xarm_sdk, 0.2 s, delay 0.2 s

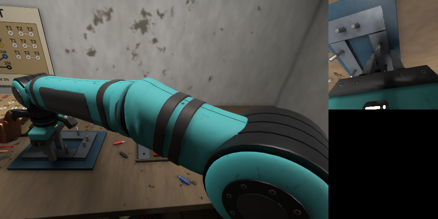R 445 786 38, 1 1 -100, -99 -17 -1, 40. Camera 53 405 465, 87 6 -48, 11 -99 7
arm.set_servo_cartesian([445.2, 785.7, 37.6, -179.5, 0.2, -80.1])
arm.set_gripper_position(307)

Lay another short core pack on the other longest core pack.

arm.set_servo_cartesian([444.9, 785.9, 35.4, -179.7, -0.1, -80.1])
arm.set_gripper_position(430)
